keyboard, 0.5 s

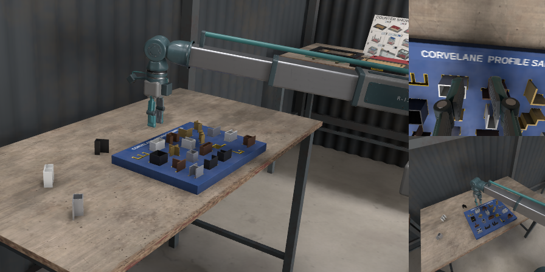R -121 513 1456, 0 100 0, 44 0 90, 32. Base. Camera 1465, 2 36 93, 100 -6 0

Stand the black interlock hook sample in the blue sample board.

> a105 f2 s33 q20 x15
